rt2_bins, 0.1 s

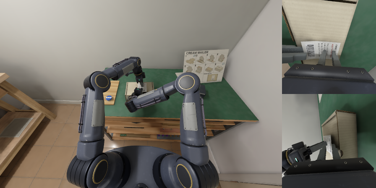R 555 14 98, 88 -23 -41, -42 0 -91, 18. L 637 12 92, 4 -24 -97, 100 4 3, 19. Base. Camera 50 3 656, 65 2 -76, 3 -100 0

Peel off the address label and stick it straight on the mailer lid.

0 125 129 130 128 128 128 213 128 128 128 128 128 128 212 128 128 128
